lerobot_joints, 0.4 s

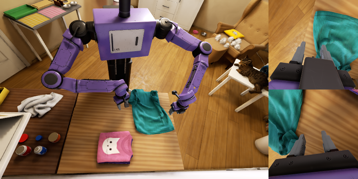R joints 60 40 88 121 -99 -94 -89, 368 -67 104, 11 8 -99, 37 -93 -3, 48. L joints 71 57 88 97 -78 -87 65, 497 279 114, 0 0 -100, -6 -100 0, 47. Torso joints 808. Base. Camera 743 -157 883, -52 22 -82, 25 96 10
{"right_j1.pos": 60.1, "right_j2.pos": 39.6, "right_j3.pos": 87.6, "right_j4.pos": 120.5, "right_j5.pos": -98.6, "right_j6.pos": -94.1, "right_j7.pos": -89.3, "right_grip.pos": 51, "left_j1.pos": 71.1, "left_j2.pos": 57.0, "left_j3.pos": 87.6, "left_j4.pos": 97.5, "left_j5.pos": -77.6, "left_j6.pos": -87.3, "left_j7.pos": 65.0, "left_grip.pos": 50, "t1.pos": 808.5, "forward.pos": 0.0, "left.pos": 0.0, "turn_left.pos": 0.0}

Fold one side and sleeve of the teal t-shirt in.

{"right_j1.pos": 60.1, "right_j2.pos": 39.6, "right_j3.pos": 87.7, "right_j4.pos": 120.4, "right_j5.pos": -98.6, "right_j6.pos": -94.0, "right_j7.pos": -89.4, "right_grip.pos": 51, "left_j1.pos": 70.3, "left_j2.pos": 51.8, "left_j3.pos": 87.8, "left_j4.pos": 88.0, "left_j5.pos": -76.4, "left_j6.pos": -84.7, "left_j7.pos": 60.3, "left_grip.pos": 50, "t1.pos": 808.5, "forward.pos": -0.1, "left.pos": 0.0, "turn_left.pos": 0.0}
